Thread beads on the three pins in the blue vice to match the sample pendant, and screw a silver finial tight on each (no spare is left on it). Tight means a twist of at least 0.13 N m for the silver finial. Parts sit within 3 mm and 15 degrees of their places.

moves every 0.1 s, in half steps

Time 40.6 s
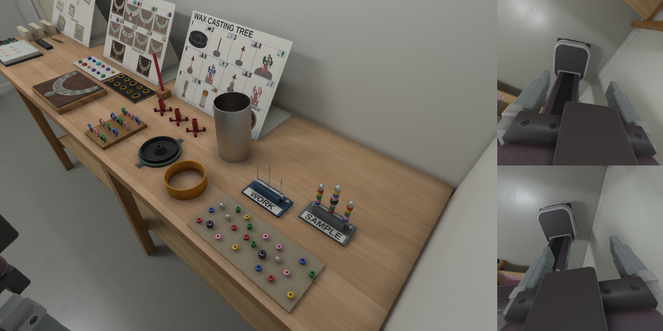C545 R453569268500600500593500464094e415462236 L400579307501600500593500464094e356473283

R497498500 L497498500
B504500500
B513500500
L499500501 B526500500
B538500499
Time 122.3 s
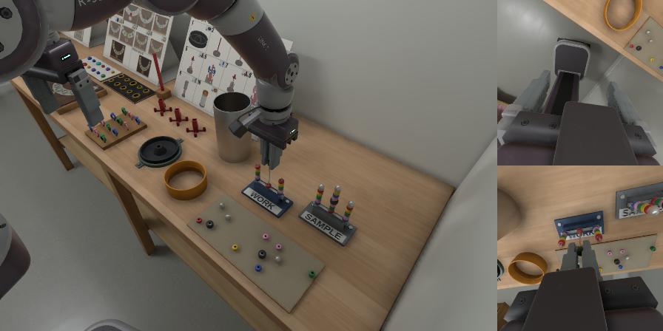C545 R511620372500600500575500434011e476515334 L420579360501600500593500464094e376473335

R497538500
R499554499
R499560499
R499548499
R497530500501500499506
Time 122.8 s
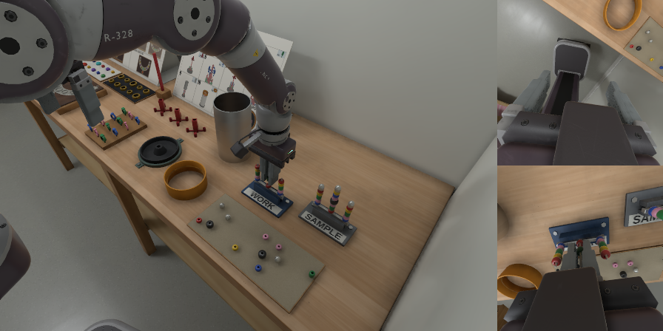C545 R511634372499600500575500434011e478527336 L421579360501600500593500464094e376473335

R497512500
hold
hold
R490490488
R479484475
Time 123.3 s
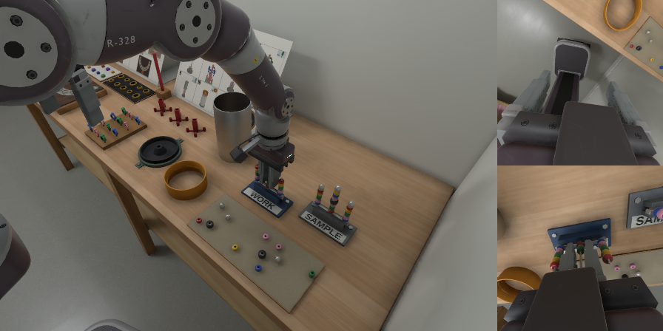C545 R510635371500600500575500434017e478527335 L421579360500600500593500464094e376473335

R465474456
R458470436500500500503
R476486417
R501508408
R517526412
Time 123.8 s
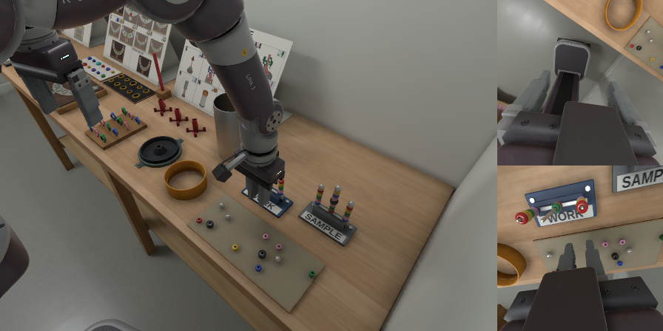C545 R505632353501600501575500434020e478515328 L420579359501600500593500464094e376473335

R521536421
R514534447
R505526472
R498514487
hold
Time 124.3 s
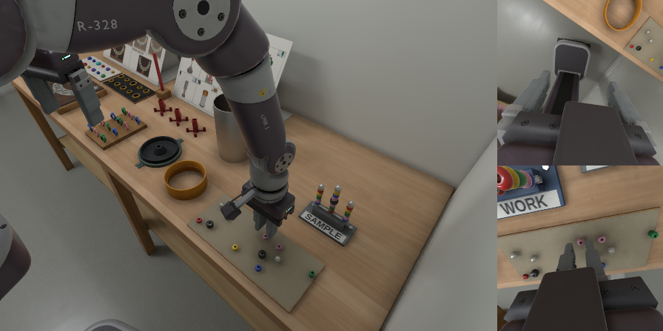C545 R509641341500600501575500434020e484520322 L420579360501600500593500464094e376473336

hold
hold
R499510499
R498522496
R497524497
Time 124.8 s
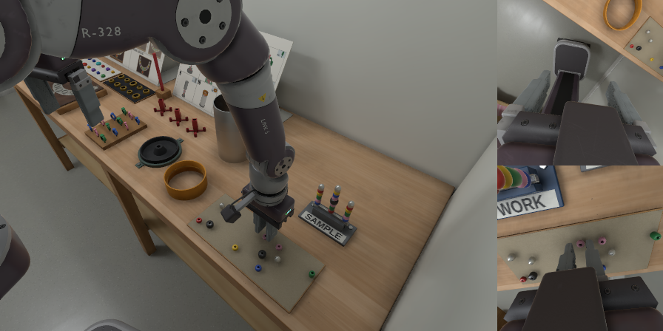C545 R509643340500600500575500434020e484523322 L420579360501600500593500464094e376473335

R499520499
R499516499
R499510499
hold
R497498500
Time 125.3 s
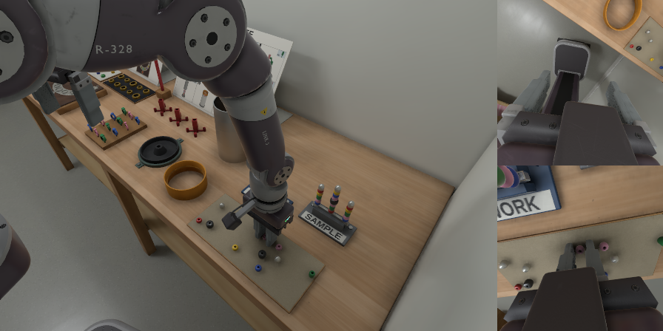C545 R509648340500600500575500434020e485527322 L420579360501600500593500464094e376473335

R497496500500500500489
hold
R499498499
hold
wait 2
R496482499
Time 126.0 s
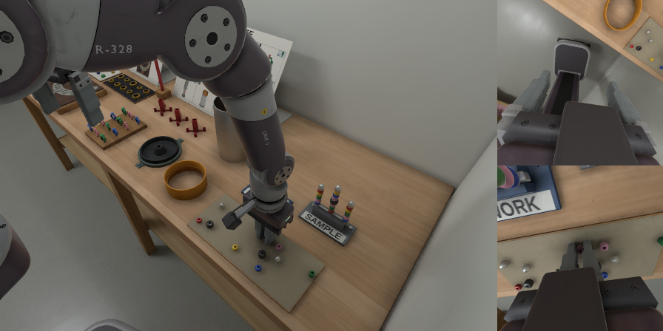C545 R509648340500600500575500434013e485527322 L420579360500600500593500464094e376473335

R497462500
R495436509
R491416519
R487410534
R485414551
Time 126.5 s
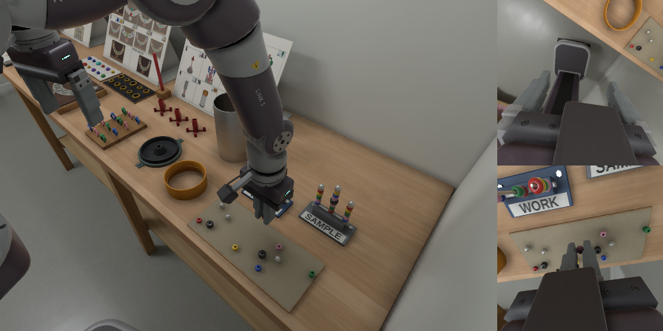C545 R507630345501600501575500434013e480511323 L420579359500600500593500464094e376473335

R488426568
R494436579
R507454586
R517470584500500500500
R520484563
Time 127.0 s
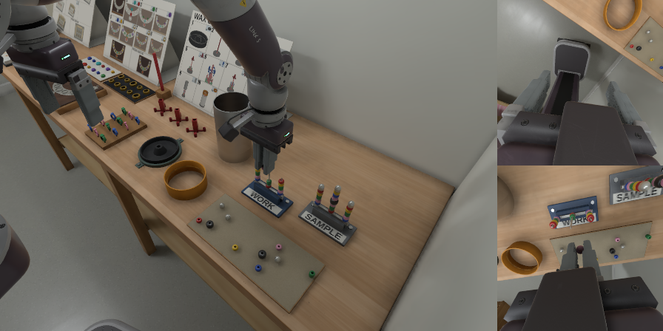C545 R508615366500600500575500434013e474508330 L420579360501600500593500464094e376473335

R517494538
R509498517
hold
hold
hold
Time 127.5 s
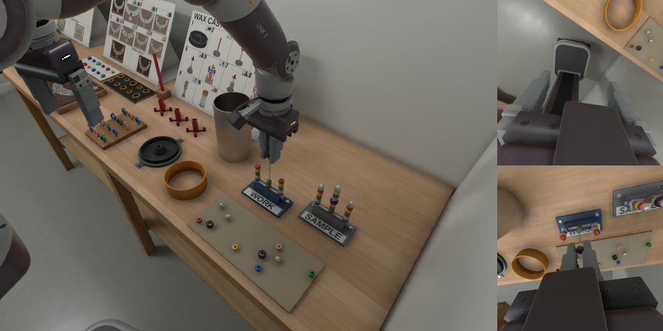C545 R511614371500600500575500434013e475511332 L420579359501600500593500464094e376473335

R497508500
R497518500
R497520500
R496516499
R496514499
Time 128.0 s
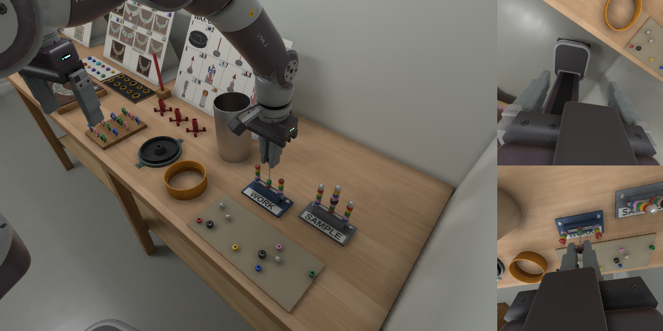C545 R510619372500600500575500434013e476514333 L421579360500600500593500464094e376473335

R497514497
R499522499
R497530500
R497540500
R499544499
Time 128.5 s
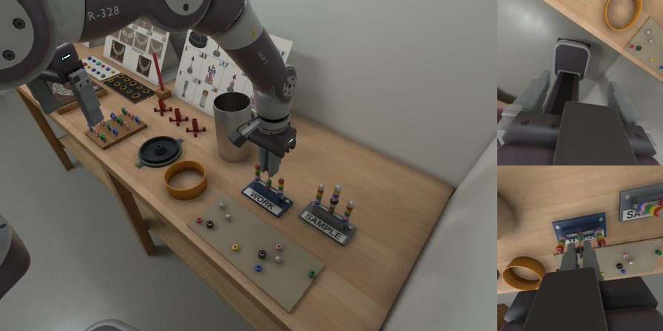C545 R510627372500600500575500434013e477521335 L420579360501600500593500464094e376473335

R499536499
R497522500501500499510
R496508499501500499506
hold
R499496499500500500500
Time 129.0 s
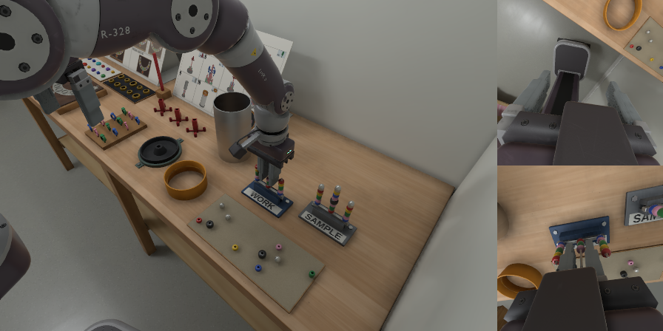C545 R510633372500600500575500434019e477525335 L420579360501600500593500464094e376473335

hold
hold
hold
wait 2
R488492489
R477484475
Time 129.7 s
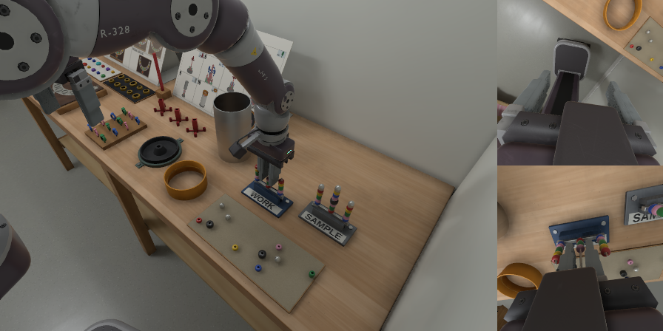C545 R510632371500600500575500434019e477524335 L421579360500600500593500464094e376473335

R465474456
R457470435500498500505
R470484417500496500500
R491504404499494501500
R502518401499492501500
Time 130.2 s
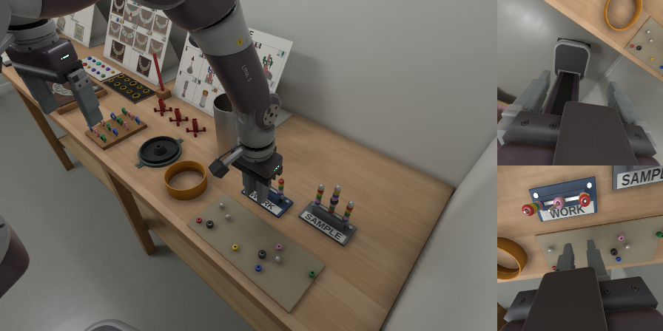C545 R503629352500600501577500436024e477512327 L420579359501600500593500464094e376473335

R510526405499492501500
R511534409499492501500
R509538423499492499500
R502536445499494499500
R499528469
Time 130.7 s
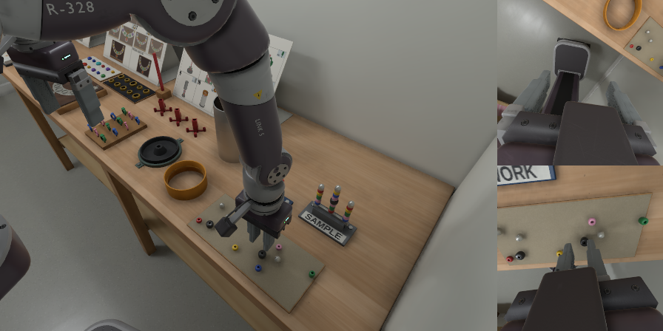C545 R506637332500600501581501442024e485516316 L421579360500600500593500464094e376473336

R498514487
hold
hold
hold
R500510497
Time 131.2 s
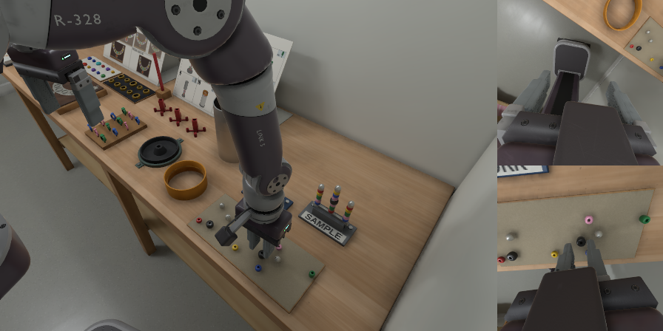C545 R506640329500600500582500442024e485518316 L420579360501600500593500464094e376473336

R501520499
R501524499
R499522499
R496514499
R497508500
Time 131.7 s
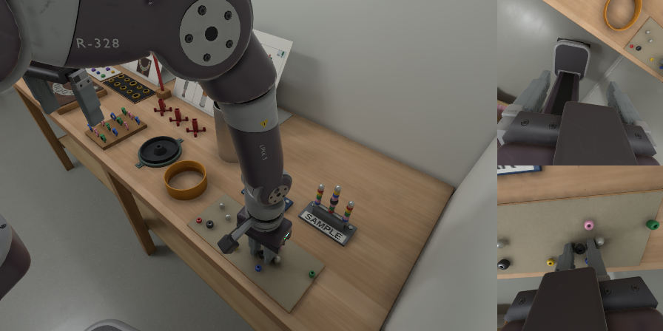C545 R507647329500600500582500442024e487523316 L421579360500600500593500464094e376473335

hold
hold
R499498499500500500490
hold
hold
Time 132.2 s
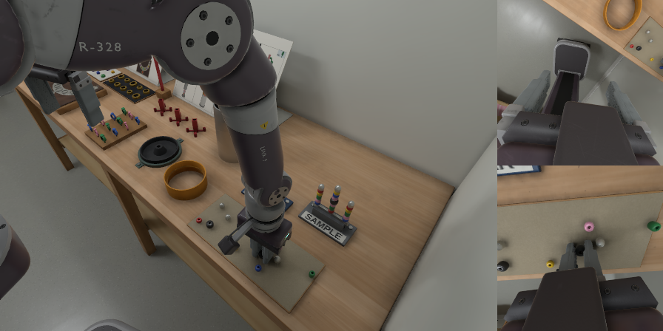C545 R507647329500600500582500442016e487524317 L420579360500600500593500464094e376473335

hold
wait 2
R497482497
R497464500
R496440510e490448505 Le501502501
R492422523500502500500
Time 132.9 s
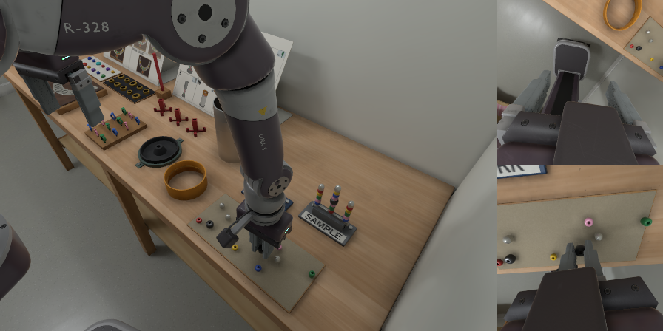C545 R507640330500600500582500442017e486517317 L421579360500600500593500464094e376473336

R491418541500506500500
R492422558500506500500
R492432572500506500500
R496442581500506500500
R500450588500506500500
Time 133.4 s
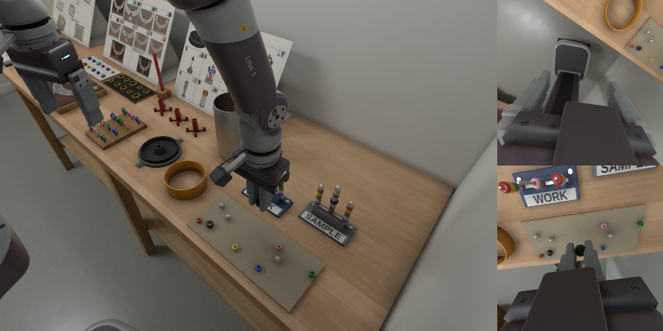C545 R505620347501600500578499438017e477504323 L420579360500600500593500464094e376473336

R506458590500506503500
R513472589501506501500
R521482583
R522490562500502500500
R518496536
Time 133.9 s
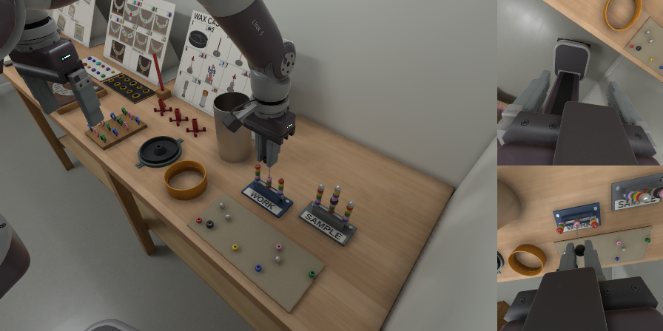C545 R509614369500600499576500434017e474509332 L421579360501600500593500464094e376473335

R509498514
R500498503
hold
R499498499501500499500
R499498499
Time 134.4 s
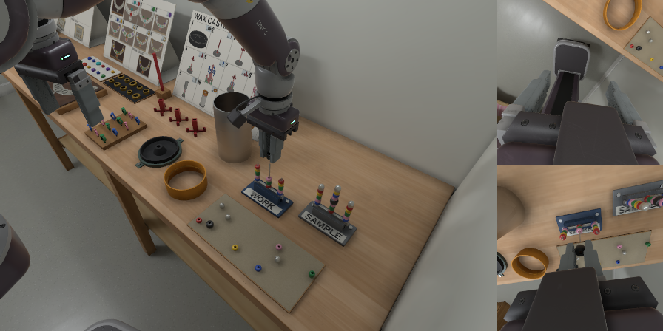C545 R511614371500600500575500434017e475510333 L420579359501600500593500464094e376473335

hold
R496500499
R497508500
R497516500
R497518500
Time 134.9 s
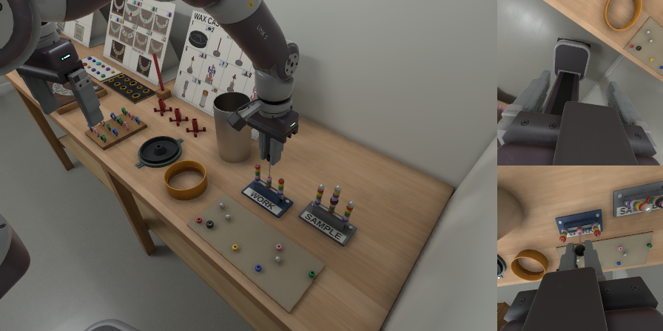C545 R511615372500600500575500434017e475512333 L420579360501600500593500464094e376473335

R497516500
R497516497
R499514499
R499518499
R496524499
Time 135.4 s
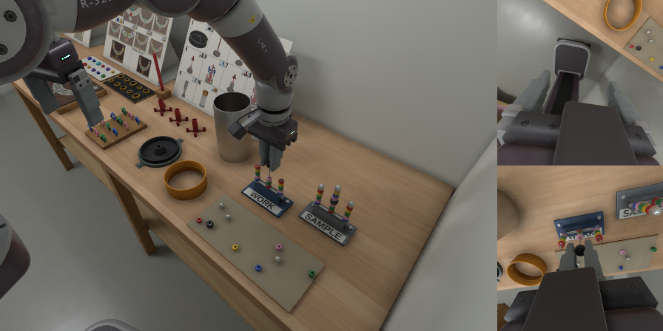C545 R511621372500600500575500434017e476516334 L420579360501600500593500464094e376473335

R496532499
R497536500
R499528499
R499516499500500500506
R497506497
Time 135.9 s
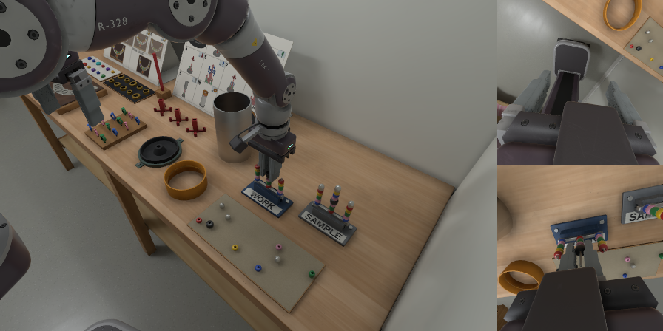C545 R511630372500600500575500434019e477523335 L421579360501600500593500464094e376473335

hold
hold
hold
R497498500
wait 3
R488490489
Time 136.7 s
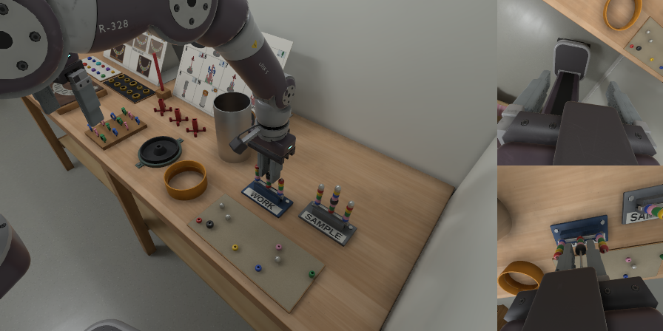C545 R511630372500600500575500434023e477523335 L420579360500600500593500464094e376473335

R479484475
R467474456
R461472436500500500497
R483488421
R513508410
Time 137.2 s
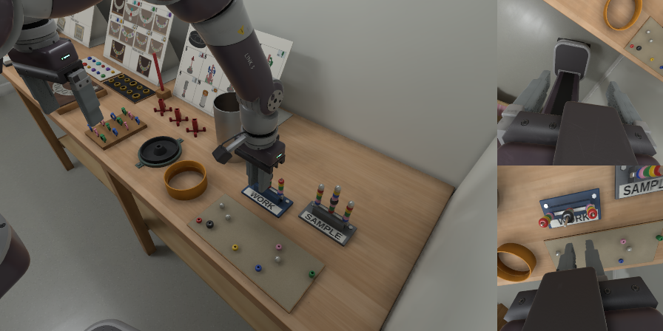C545 R505626358501600500575500434020e476511329 L420579360501600500593500464094e376473335

R531524411
R538534418
R536544427
R530548435
R518540457
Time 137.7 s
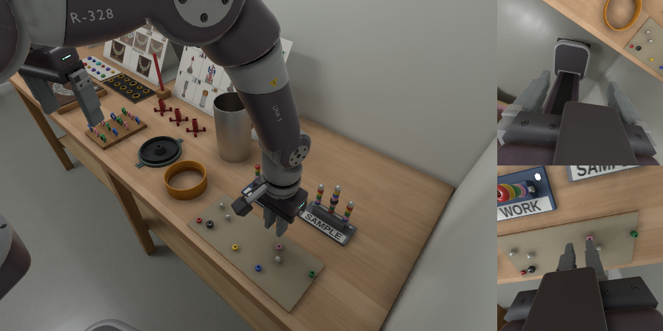C545 R515636337500600500575500434020e486517318 L421579360500600500593500464094e376473335

R505530477
R500516492
hold
hold
hold
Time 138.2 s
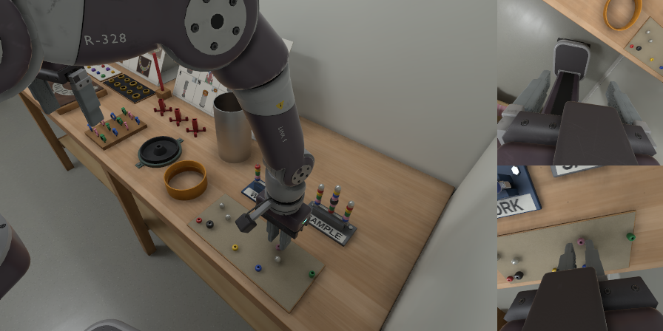C545 R516641334500600500575500434020e488521317 L420579360501600500593500464094e376473335

R500508497
R500520497
R500524497
R499522499
R499514499
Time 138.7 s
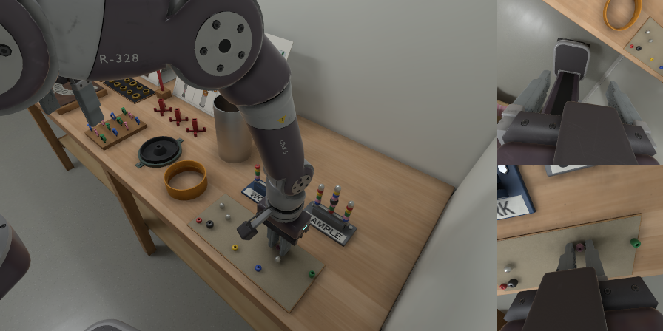C545 R516646334500600500575500434020e489526317 L421579360500600500593500464094e376473335

R496508499
hold
R499500499
R499498499
R499498499500500500490
hold
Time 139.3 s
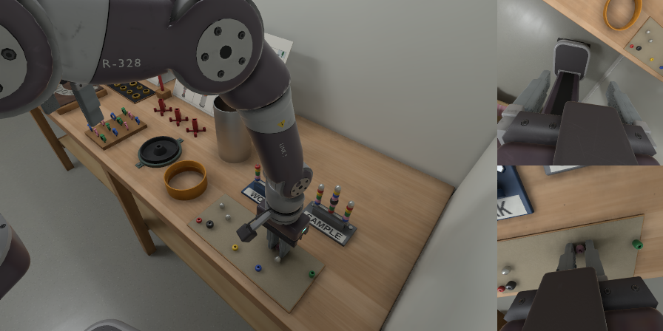C545 R516647334500600500575500434020e489527318 L420579360500600500593500464094e376473335

hold
hold
hold
hold
R497484500
R496466502
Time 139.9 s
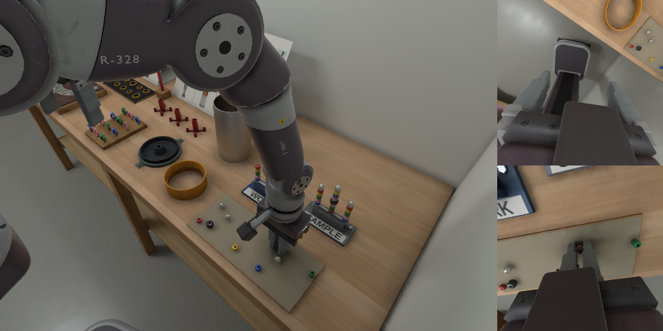C545 R516645334500600500575500434013e489526317 L421579360500600500593500464094e376473335

R493444507
R489426517
R481420532
R475424548
R472430562
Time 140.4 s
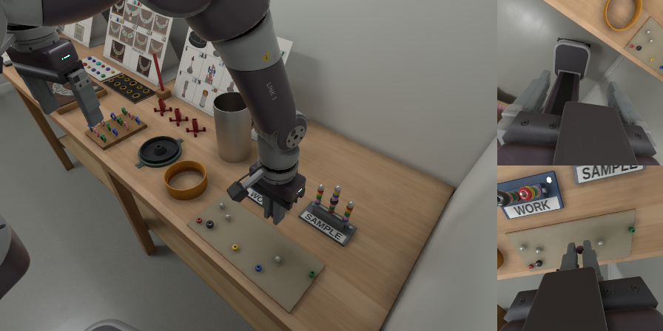C545 R512626342501600500575499434013e483511320 L420579360500600500593500464094e376473335

R473438570
R476448579
R483458585
R496470584
R507480578
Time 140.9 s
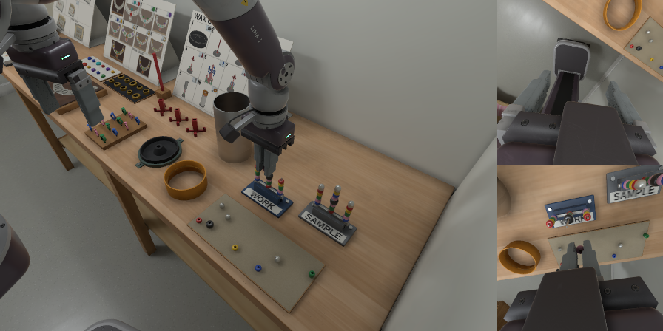C545 R508615364500600499575500434013e475507329 L420579360501600500593500464094e376473335

R512492558
R512498534
R509498514
hold
R496498499501500499500
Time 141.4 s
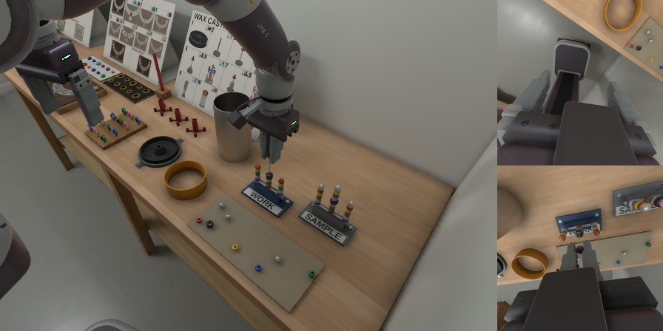C545 R511614371500600500575500434013e475511333 L421579360500600500593500464094e376473335

R496498499
hold
R499500499
R499508499
R496516499
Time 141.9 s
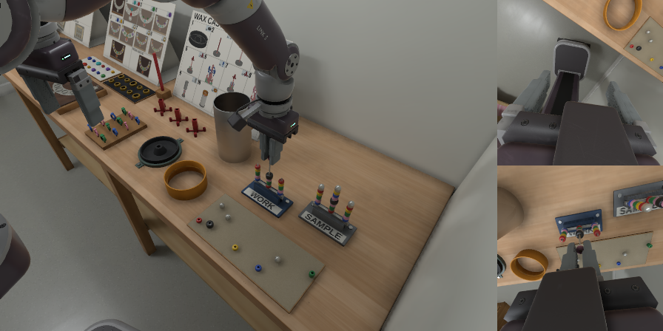C545 R511616371500600500575500434013e475512333 L420579360500600500593500464094e376473335

R496516499
R497514500
R497514500
R499516499
R499522499
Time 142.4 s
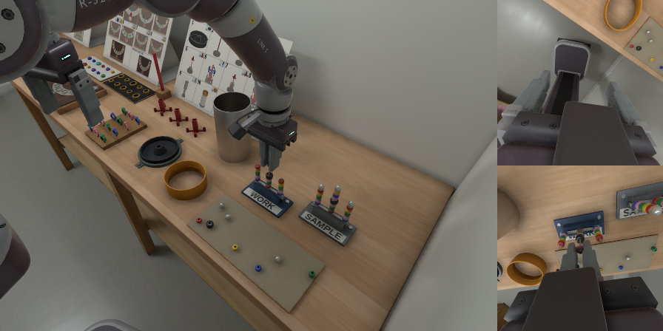C545 R511621371500600500575500434013e476516334 L420579360501600500593500464094e376473335

R499528499
R497526500
R497520500501500499510
R497510497500500500506
R497502497500500500500
